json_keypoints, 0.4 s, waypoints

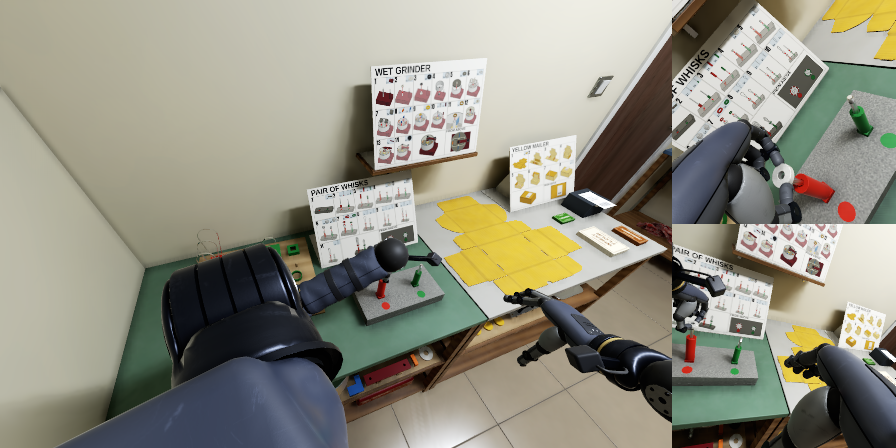R 522 110 279, -8 36 -93, 62 75 23, 96, tips 15 -12 123, 21 106 124, 4 106 125, -13 107 122, -28 104 102. L 441 414 160, 0 0 -100, -56 -83 0, 10, tips 17 -29 106, 18 -64 108, 6 -44 64, -10 -42 57, -22 -41 52. Base. Head 61 42. Camera 91 73 771, 36 65 -67, 88 -48 0
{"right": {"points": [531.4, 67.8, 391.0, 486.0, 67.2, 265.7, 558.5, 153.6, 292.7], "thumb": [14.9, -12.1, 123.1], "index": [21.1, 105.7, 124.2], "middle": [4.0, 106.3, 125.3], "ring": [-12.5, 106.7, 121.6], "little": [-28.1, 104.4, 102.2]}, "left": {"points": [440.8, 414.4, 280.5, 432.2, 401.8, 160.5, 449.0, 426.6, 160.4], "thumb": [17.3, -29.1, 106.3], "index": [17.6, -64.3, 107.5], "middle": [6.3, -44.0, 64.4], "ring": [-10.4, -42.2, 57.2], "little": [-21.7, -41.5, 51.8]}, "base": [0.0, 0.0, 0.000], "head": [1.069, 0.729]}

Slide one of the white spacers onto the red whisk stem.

{"right": {"points": [531.3, 68.0, 391.0, 485.9, 67.3, 265.7, 558.3, 153.8, 292.7], "thumb": [14.9, -12.0, 123.1]}, "left": {"points": [440.6, 413.7, 259.7, 435.0, 405.1, 139.8, 446.1, 421.7, 139.7], "thumb": [17.4, -31.4, 105.0], "index": [18.1, -60.3, 106.1], "middle": [6.3, -44.0, 64.3], "ring": [-10.6, -42.5, 57.2], "little": [-21.3, -41.5, 51.6]}, "base": [-0.2, 0.0, 0.000]}
